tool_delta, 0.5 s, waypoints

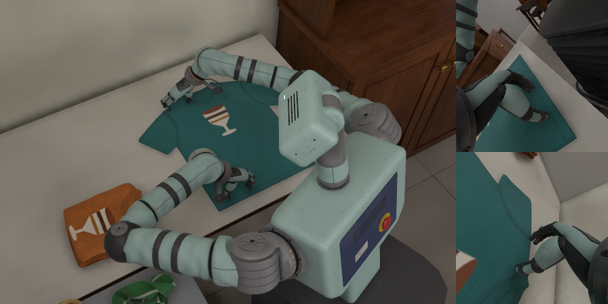R -147 1305 1159, -11 97 19, -90 -2 -43, 55, tips 13 5 105, 18 73 106, 4 73 105. L 40 1306 834, 0 100 0, -87 0 -50, 55, tips 13 -6 105, 18 -73 105, 4 -73 105. Base. Camera 1331, 1 80 60, 100 -1 0

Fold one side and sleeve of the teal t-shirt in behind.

R504501511500501497501t500500500i500500500m500500500 L500500512500500500499t499500500i500500500m500500500 B500500500
